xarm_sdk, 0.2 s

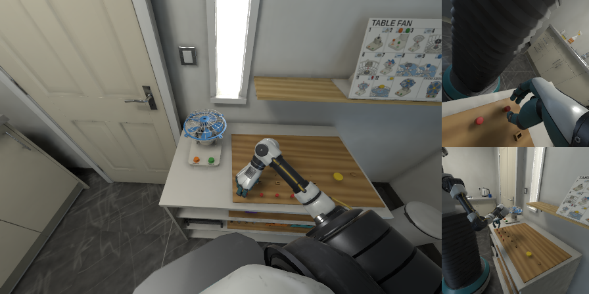R 306 -285 60, 0 0 -100, -28 96 0, 24, tips 15 27 124, 23 66 125, 6 67 125, -10 40 66, -22 39 60. Base. Head -26 47. Camera 70 -40 705, 60 -30 -74, -44 -90 0
arm.set_servo_cartesian([305.9, -285.2, 59.5, 180.0, 0.1, -163.8])
arm.set_gripper_position(212)
arm.move_thumb(15.3, 27.4, 124.3)
arm.move_index(23.4, 66.1, 125.2)
arm.move_middle(5.9, 66.7, 124.9)
arm.move_ring(-10.0, 40.1, 66.1)
arm.move_little(-21.7, 39.0, 60.0)
base.move(0.0, 0.0, 0.0)
head.move(-26.1, 47.1)

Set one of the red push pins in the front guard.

arm.set_servo_cartesian([306.0, -285.2, 40.8, 180.1, 0.1, -163.8])
arm.set_gripper_position(215)
arm.move_thumb(15.4, 27.1, 124.4)
arm.move_index(23.4, 66.2, 125.2)
arm.move_middle(5.8, 66.9, 124.9)
arm.move_ring(-10.1, 39.9, 66.5)
arm.move_little(-21.5, 39.0, 60.1)
base.move(0.1, 0.2, 0.0)
